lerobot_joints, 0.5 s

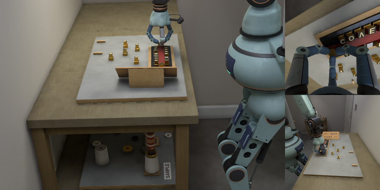R joints 16 27 126 3 22 -56, 373 -112 50, 1 -1 -100, 80 60 0, 18, tips 0 -17 132, 15 8 132, -15 8 133. Torso joints 316. Base. Camera 390 1538 722, 4 -87 -49, -100 -2 -4
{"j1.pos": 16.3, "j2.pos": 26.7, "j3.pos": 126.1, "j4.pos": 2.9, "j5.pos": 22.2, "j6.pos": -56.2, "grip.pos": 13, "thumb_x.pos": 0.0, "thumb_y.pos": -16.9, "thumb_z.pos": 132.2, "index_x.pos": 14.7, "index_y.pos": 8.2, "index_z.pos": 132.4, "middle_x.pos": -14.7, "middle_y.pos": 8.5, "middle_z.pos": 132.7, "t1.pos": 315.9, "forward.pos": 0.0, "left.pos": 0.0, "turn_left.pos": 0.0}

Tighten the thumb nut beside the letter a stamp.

{"j1.pos": 16.4, "j2.pos": 26.8, "j3.pos": 126.0, "j4.pos": 3.3, "j5.pos": 22.2, "j6.pos": 12.0, "grip.pos": 2, "thumb_x.pos": 0.0, "thumb_y.pos": -13.9, "thumb_z.pos": 130.3, "index_x.pos": 8.9, "index_y.pos": 6.0, "index_z.pos": 129.4, "middle_x.pos": -10.0, "middle_y.pos": 5.1, "middle_z.pos": 128.8, "t1.pos": 315.9, "forward.pos": 0.1, "left.pos": 0.0, "turn_left.pos": 0.0}
